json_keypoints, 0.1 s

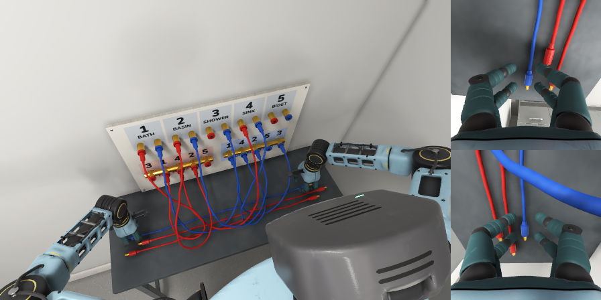R 434 -308 38, 0 0 -100, 100 0 0, 28, tips 19 -22 131, 19 22 131, -19 22 131, -19 -22 131. L 432 367 39, 0 0 -100, -99 -10 0, 29, tips 18 22 131, 19 -23 131, -19 -23 131, -19 22 131. Base. Camera 53 144 970, 55 -18 -82, -29 -96 1
{"right": {"points": [434.3, -307.2, 157.6, 409.9, -307.5, 37.6, 458.1, -307.7, 37.5], "thumb": [18.7, -22.3, 131.1], "index": [18.6, 22.1, 131.2], "middle": [-18.6, 22.4, 131.1], "ring": [-18.6, -21.9, 130.8]}, "left": {"points": [431.9, 366.7, 159.0, 407.7, 364.3, 39.0, 456.0, 369.3, 39.0], "thumb": [18.4, 22.1, 131.0], "index": [18.6, -22.7, 130.9], "middle": [-18.6, -22.6, 131.0], "ring": [-18.6, 22.5, 130.9]}, "base": [0.0, 0.0, 0.000]}

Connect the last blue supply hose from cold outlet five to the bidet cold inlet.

{"right": {"points": [433.5, -308.0, 144.0, 410.0, -307.3, 23.9, 458.2, -307.5, 24.2], "thumb": [18.9, -22.6, 130.9], "index": [18.6, 22.6, 130.9], "middle": [-18.6, 22.5, 130.9], "ring": [-18.6, -21.8, 130.9]}, "left": {"points": [431.1, 364.9, 146.3, 408.0, 362.3, 26.2, 455.9, 367.7, 26.5], "thumb": [18.4, 21.9, 130.9], "index": [18.6, -22.4, 130.9], "middle": [-18.6, -22.3, 130.9], "ring": [-18.6, 22.2, 130.8]}, "base": [-0.1, 0.0, 0.000]}
